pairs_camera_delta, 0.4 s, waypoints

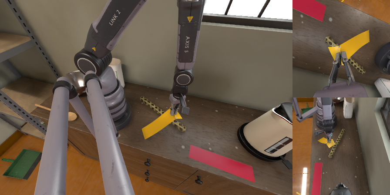R 119 62 529, 1 68 73, -96 22 -20, 2. Camera 566, 0 -68 -73

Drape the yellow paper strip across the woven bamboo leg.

position x=-13 y=-48 z=+44 rotation rx=-0.1 ry=-11.0 rz=-11.7 grip=+3
